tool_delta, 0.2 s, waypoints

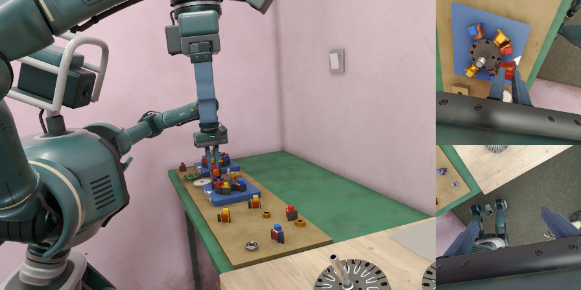R -20 55 470, 0 100 0, 3 0 -100, 110. L -49 331 1113, 0 100 0, -95 0 -31, 14. Base. Camera 465, -2 23 97, 100 10 0

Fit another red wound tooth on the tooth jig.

R501500500 L499500519500500503486 B500500500
